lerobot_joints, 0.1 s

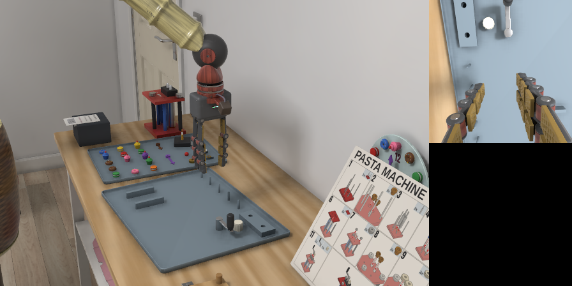R joints 41 36 26 67 2 51 -124, 566 -450 157, 1 2 -100, -99 14 -1, 46. Torso joints 311. Base. Camera -209 -1566 745, 54 76 -37, 81 -58 -1
{"j1.pos": 40.7, "j2.pos": 36.3, "j3.pos": 26.4, "j4.pos": 66.7, "j5.pos": 1.9, "j6.pos": 50.7, "j7.pos": -123.8, "grip.pos": 35, "t1.pos": 311.2, "forward.pos": 0.0, "left.pos": 0.0, "turn_left.pos": 0.0}

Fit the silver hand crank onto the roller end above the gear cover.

{"j1.pos": 44.2, "j2.pos": 40.2, "j3.pos": 25.7, "j4.pos": 63.6, "j5.pos": 1.4, "j6.pos": 50.4, "j7.pos": -126.9, "grip.pos": 35, "t1.pos": 311.2, "forward.pos": 0.1, "left.pos": 0.0, "turn_left.pos": 0.0}
